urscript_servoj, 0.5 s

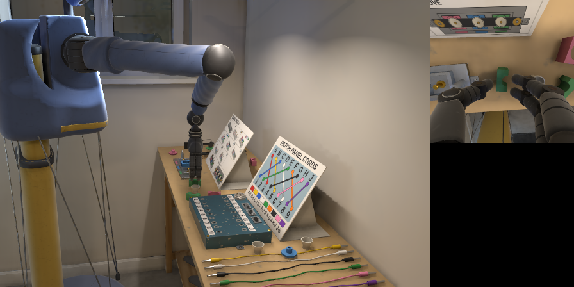R joints 93 55 -123 129 -65 -17 -88, 518 -305 919, 0 0 -100, -38 -92 1, 35, tips 0 -30 176, 15 28 178, -15 28 178. Torso joints 855. Base. Camera -225 -1920 1566, 45 85 -27, 89 -46 2
servoj([1.6295, 0.9527, -2.1395, 2.2474, -1.1386, -0.2928, -1.5287])
rq_move(196)
set_thumb([0.000, -0.030, 0.176])
set_index([0.015, 0.028, 0.178])
set_middle([-0.015, 0.028, 0.178])
set_torso([0.855])
set_base([0.000, 0.000, 0.0000])

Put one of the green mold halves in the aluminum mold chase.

servoj([1.5933, 0.9452, -2.1437, 2.2238, -1.1145, -0.3190, -1.5482])
set_base([0.000, 0.000, 0.0002])
